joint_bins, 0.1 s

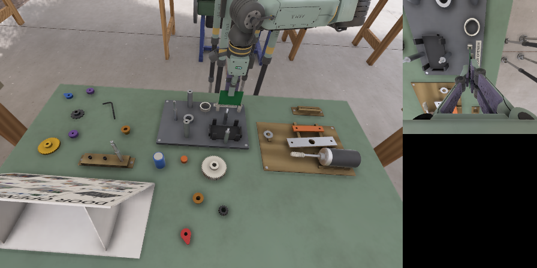R joints -26 112 81 105 66 93 19, 625 -237 951, 0 1 -100, -98 18 0, 1. Torso joints 606. Base. Camera 1137 -429 1411, -59 11 -80, 14 99 4

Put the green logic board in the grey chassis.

128 128 129 129 129 127 128 0 128 128 128 128
